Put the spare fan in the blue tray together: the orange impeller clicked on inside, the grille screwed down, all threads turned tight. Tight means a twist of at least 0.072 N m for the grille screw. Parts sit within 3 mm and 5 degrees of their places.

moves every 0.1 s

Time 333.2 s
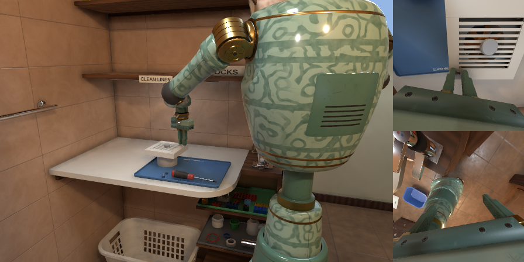C515 R617583534500600500592500539110e689524541 L482608577500600500414500551016e480534507

L500499500500439500500
L500499499500440500500
L500500499500440499500
L501500500500439499500
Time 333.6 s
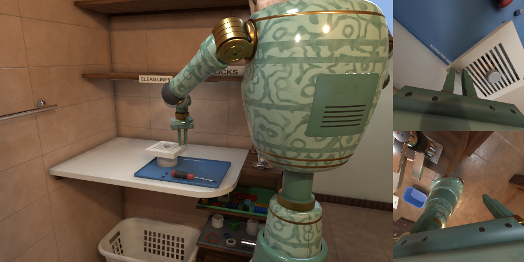C515 R617583534500600500592500539110e689525541 L482608577499600500407500464016e480534507

L500500500500439499500
L500499500500439499500
L500499500500440499500
L500499500500440499500
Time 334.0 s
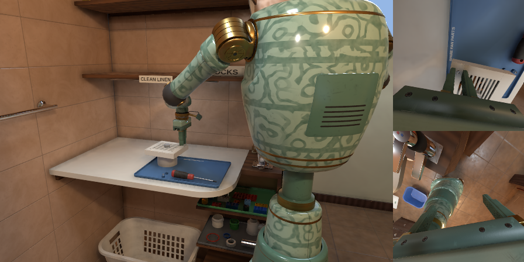C515 R617583534500600500592500539110e689525541 L482608577500600500470500405016e481535507

L500500499500439499500e500499500
L500500499500439499500
L499499500500443499500
L500500499500464500500
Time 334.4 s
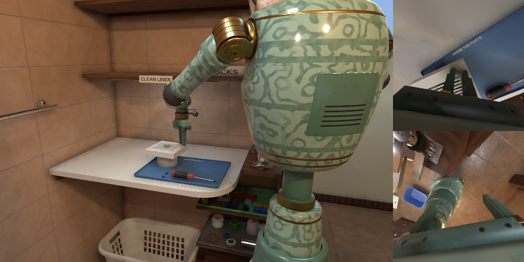C515 R617583534500600500592500539110e689524541 L482608577500600500555500416016e481535507

L500500499500487500500
hold
hold
L500499500500525500484
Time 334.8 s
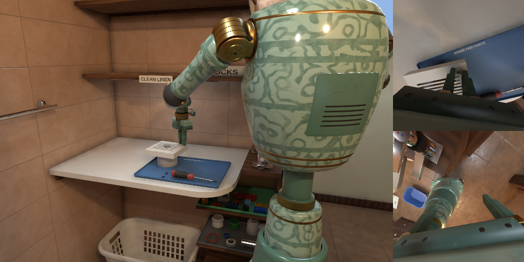C515 R617583534500600500592500539110e689524541 L482608577500600500564500423016e481535506

L500499500500550501500
L500500500500560501500
L500500500500561501500
L500500499500561501500
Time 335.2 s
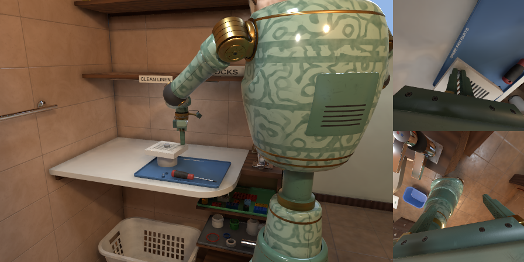C515 R617583534500600500592500539110e689524541 L482608577500600500488500401007e481535507

L500500499501560501500
L500500499501561501500
L500500499500558501500
L500500499500544501500
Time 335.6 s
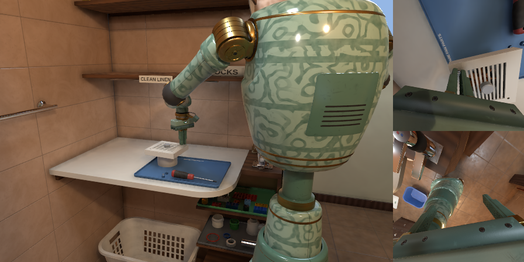C515 R617583534500600500592500539110e689524541 L483608577500600501416500445007e480535507

L499500500500529500500
L499500499500522500500
L499500499500520501500
L499500499500520501500
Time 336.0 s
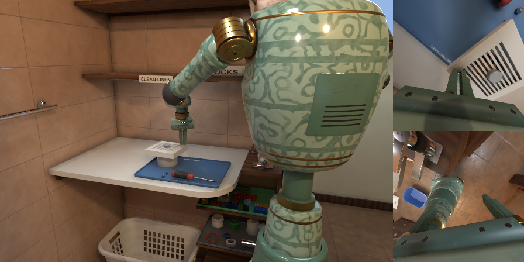C515 R617583534500600500592500539110e689524541 L483608577500600501402500481007e480534507

L499500500500522501500
L499500500500536501500
L499500500500552501500
L499500500500560501500e497496502
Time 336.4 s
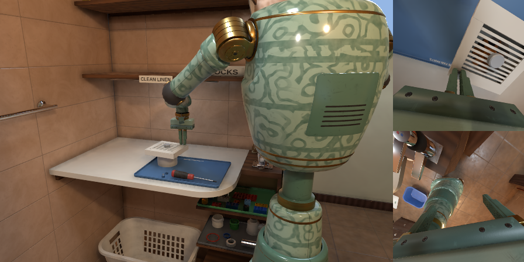C515 R617583534500600500592500539110e689524541 L483608577500600500406500534007e480534507

L499500500500560501500
L499500499500560502500
L499500499501560502500
L499499500501561501500
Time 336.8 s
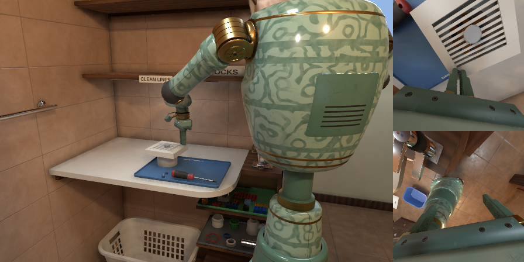C515 R617583534500600500592500539110e689525541 L483608577500600500467500594007e479533507

L498499500500558501500
L499500500500544501500
L499500500500529501500
L500500500500500500500
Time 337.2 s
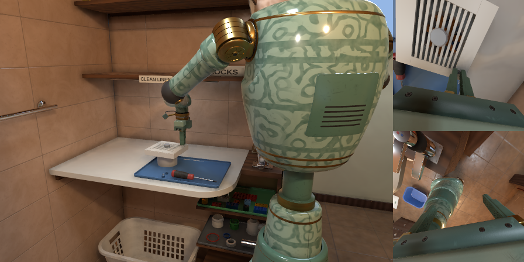C515 R617583534500600500592500539110e689525541 L483608577500600500532500595007e479533507

hold
hold
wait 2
L500500499500500500511
hold
